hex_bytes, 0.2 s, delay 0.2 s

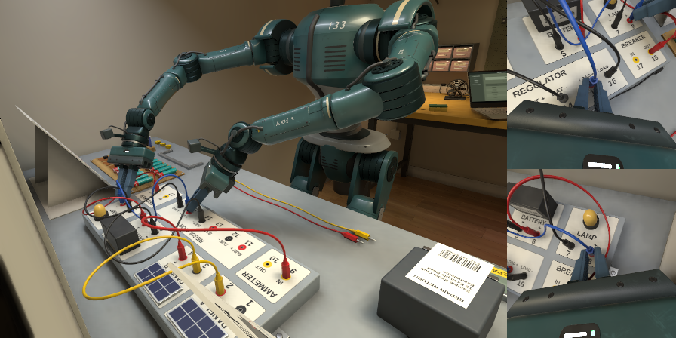R -366 331 682, -19 79 -59, -95 0 30, 12. L -171 340 612, -67 74 -3, -5 -1 100, 11. Base. Camera 397, -3 39 92, 100 7 0

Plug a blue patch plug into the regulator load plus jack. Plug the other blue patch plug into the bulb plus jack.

7C6806849800800800FFF7CC808846800800800FF3800800800
